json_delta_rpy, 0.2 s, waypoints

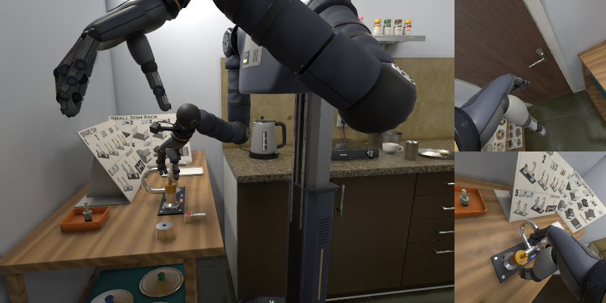R 370 -114 126, 0 0 -100, 38 -92 0, 61, tips 15 9 124, 24 84 125, 6 85 125, -10 40 66, -22 39 59. L 494 359 376, 0 0 -100, -100 0 0, 96, tips 15 12 123, 21 -106 124, 4 -106 125, -13 -107 122, -28 -104 102. Base. Camera 491 762 392, -34 -91 -22, -94 35 -1

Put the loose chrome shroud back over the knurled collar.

{"right": {"position": {"x": 0.7, "y": 3.1, "z": 20.7}, "rotation": {"roll": 0.0, "pitch": 0.0, "yaw": 8.7}, "grip": 0.64, "thumb": {"thumb_x": 0.1, "thumb_y": -0.3, "thumb_z": 0.0}, "index": {"index_x": 0.0, "index_y": 0.2, "index_z": 0.0}, "middle": {"middle_x": 0.0, "middle_y": 0.2, "middle_z": 0.0}, "ring": {"ring_x": 0.0, "ring_y": 0.0, "ring_z": 0.1}, "little": {"little_x": 0.2, "little_y": 0.2, "little_z": -0.5}}, "left": {"position": {"x": -0.2, "y": 0.1, "z": -0.1}}, "base": {"forward": 0.1, "left": -0.1, "turn_left": 0.0}}
